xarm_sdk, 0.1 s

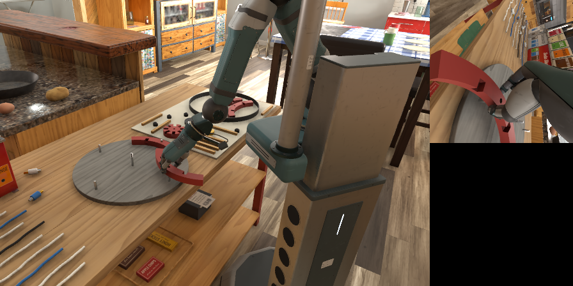R 130 454 64, 40 17 -90, -38 92 0, 13, tips 16 26 124, 15 63 125, 6 45 63. Base. Camera -662 643 617, 80 -34 -49, -37 -93 5
arm.set_servo_cartesian([129.8, 454.0, 64.3, -179.9, 25.8, -157.4])
arm.set_gripper_position(112)
arm.move_thumb(15.6, 26.4, 124.0)
arm.move_index(15.1, 63.4, 125.3)
arm.move_middle(6.3, 44.6, 63.0)
base.move(0.0, 0.0, 0.0)

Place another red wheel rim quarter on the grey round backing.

arm.set_servo_cartesian([130.0, 454.4, 54.5, -179.8, 25.8, -157.4])
arm.set_gripper_position(0)
arm.move_thumb(16.1, 44.5, 119.0)
arm.move_index(18.4, 45.3, 119.3)
arm.move_middle(6.2, 44.7, 63.0)
